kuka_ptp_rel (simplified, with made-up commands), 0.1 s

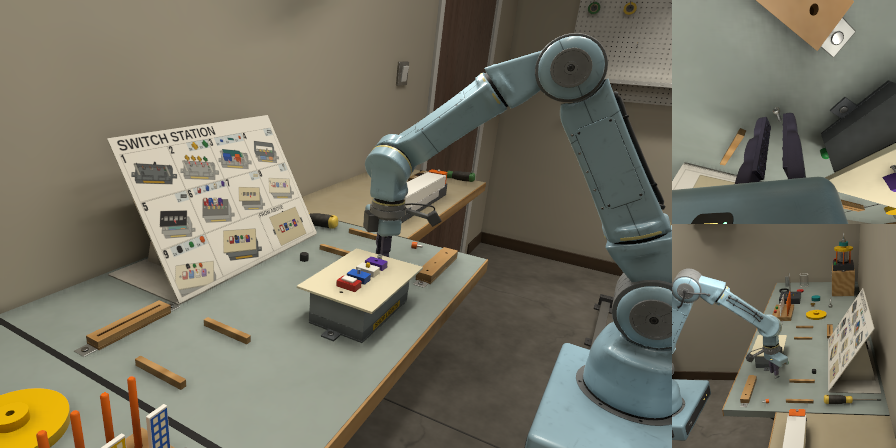R joints -1 24 10 107 -21 58 -48, 522 70 37, 0 0 -100, -73 69 0, 16. Torso joints 405. Camera 125 903 437, 49 -80 -34, -84 -54 5

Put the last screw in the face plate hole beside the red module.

PTP_REL {A1 0.09, A2 0.23, A3 -0.04, A4 0.83, A5 0.73, A6 -1.83, A7 0.92}
